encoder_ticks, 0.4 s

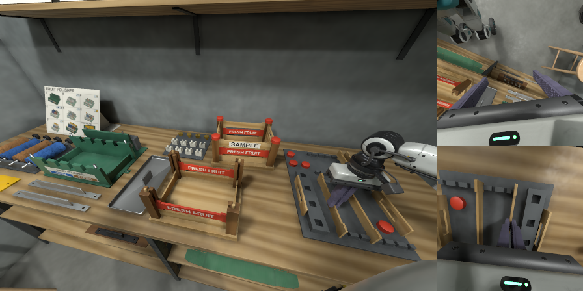R joints 104 105 -112 114 -97 84 -136, 288 -512 51, 0 -1 -100, 55 84 -1, 5. L joints 148 68 -125 104 114 -104 33, 381 380 297, 0 0 -100, 0 100 0, 128. Torso joints 343. Base. Camera 152 -30 526, 75 -27 -60, -34 -94 0
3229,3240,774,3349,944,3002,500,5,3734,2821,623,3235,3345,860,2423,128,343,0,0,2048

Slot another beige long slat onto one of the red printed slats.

3273,3232,841,3385,983,3106,572,0,3734,2820,623,3234,3345,859,2422,128,342,0,0,2048
